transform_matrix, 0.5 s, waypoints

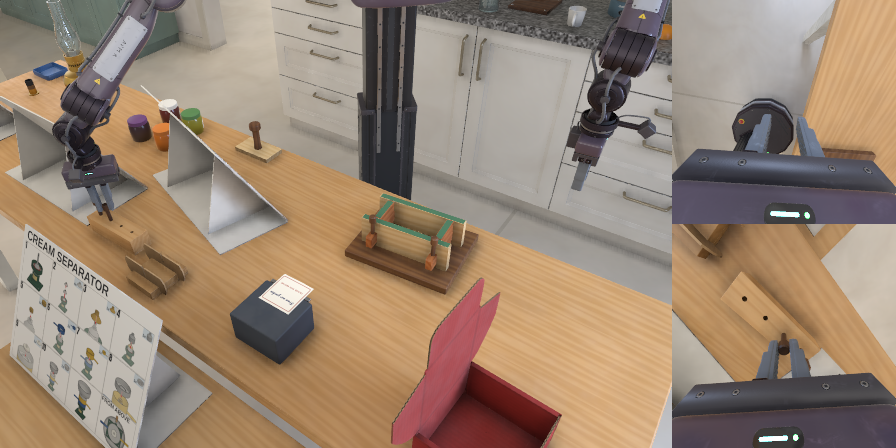R 261 -733 893, 0 0 -100, 17 -98 0, 14. L 407 340 971, -1 -1 -100, 81 -58 0, 34. Base. Camera 1306 -225 1666, -76 3 -65, 7 100 -4
right matrix: 0.985 0.175 0.002 0.261 0.175 -0.985 -0.001 -0.733 0.001 0.001 -1.000 0.893; gripper: 0.014
left matrix: 0.582 0.813 -0.009 0.407 0.813 -0.582 -0.007 0.340 -0.011 -0.003 -1.000 0.971; gripper: 0.034
base: 0.000 0.000 0.000

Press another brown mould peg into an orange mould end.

right matrix: 0.983 0.183 0.001 0.271 0.183 -0.983 0.001 -0.723 0.002 -0.001 -1.000 0.949; gripper: 0.000
left matrix: 0.583 0.812 0.001 0.407 0.812 -0.583 -0.006 0.340 -0.005 0.004 -1.000 0.971
